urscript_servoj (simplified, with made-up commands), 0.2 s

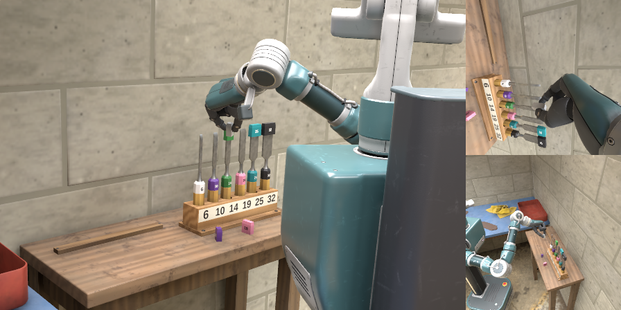R joints 86 11 -58 102 40 -95 1, 579 92 255, 59 -32 -74, 53 85 5, 1, tips 15 35 124, 16 58 125, 6 45 64, -10 42 58, -22 41 52. Torso joints 553. Base. Camera -673 382 502, 94 -23 -24, -22 -97 5
servoj([1.4996, 0.1907, -1.0183, 1.7766, 0.6986, -1.6500, 0.0132])
rq_move(252)
set_thumb([0.015, 0.035, 0.124])
set_index([0.016, 0.058, 0.125])
set_middle([0.006, 0.045, 0.064])
set_ring([-0.010, 0.042, 0.058])
set_little([-0.022, 0.041, 0.052])
set_torso([0.553])
set_base([0.000, 0.000, 0.0000])

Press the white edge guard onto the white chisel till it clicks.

servoj([1.6364, 0.0939, -1.1395, 1.6113, 0.6805, -1.7276, 0.2144])
rq_move(255)
set_thumb([0.016, 0.041, 0.123])
set_index([0.017, 0.052, 0.123])
set_ring([-0.011, 0.042, 0.057])
set_little([-0.021, 0.041, 0.052])
set_torso([0.554])
set_base([0.000, 0.000, -0.0002])
